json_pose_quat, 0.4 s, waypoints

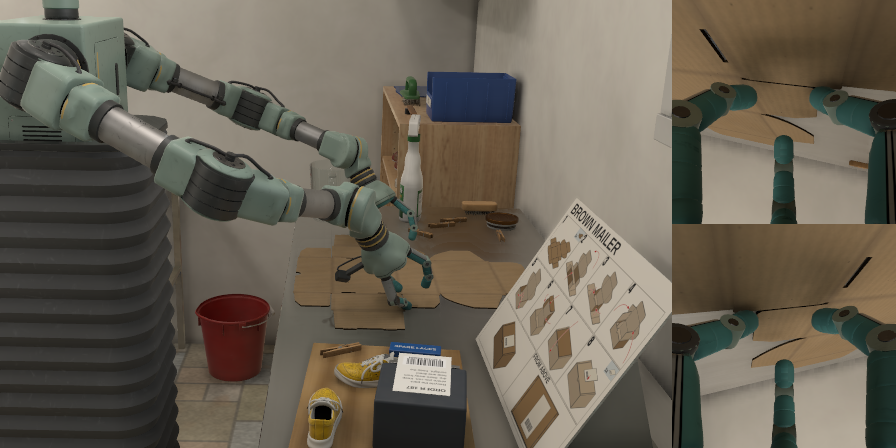R 689 -97 909, 48 34 -81, 23 84 49, 49, tips 0 -31 146, 29 17 146, -28 17 147. L 691 205 909, 50 -30 -82, -28 84 -47, 48, tips 0 31 146, 28 -16 146, -28 -17 147. Base. Camera 532 -1518 1487, 1 95 -30, 100 0 2
{"right": {"position": [0.689, -0.097, 0.909], "rotation": [0.218, 0.175, 0.934, 0.223], "gripper": 0.049, "thumb": [0.000, -0.031, 0.146], "index": [0.029, 0.017, 0.146], "middle": [-0.028, 0.017, 0.147]}, "left": {"position": [0.691, 0.205, 0.909], "rotation": [0.223, -0.197, 0.932, -0.206], "gripper": 0.048, "thumb": [0.000, 0.031, 0.146], "index": [0.028, -0.016, 0.146], "middle": [-0.028, -0.017, 0.147]}, "base": [0.000, 0.000, 0.000]}

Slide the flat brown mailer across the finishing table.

{"right": {"position": [0.616, -0.124, 0.911], "rotation": [0.171, 0.100, 0.942, 0.273], "gripper": 0.051, "thumb": [0.000, -0.036, 0.147], "index": [0.029, 0.017, 0.147]}, "left": {"position": [0.621, 0.178, 0.907], "rotation": [0.189, -0.181, 0.945, -0.194], "gripper": 0.051, "thumb": [0.000, 0.035, 0.147], "middle": [-0.028, -0.016, 0.146]}}
